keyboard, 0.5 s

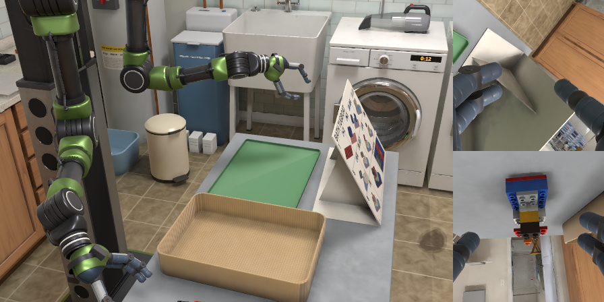R -220 766 767, 73 67 -11, 15 0 99, 95, tips 0 -57 145, 12 55 146, -12 56 147. L 230 653 1587, 77 64 -2, 60 -70 38, 50, tips 0 34 145, 12 -33 147, -12 -33 147. Base. Camera 1676, -2 49 87, 100 3 0

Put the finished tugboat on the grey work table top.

esc
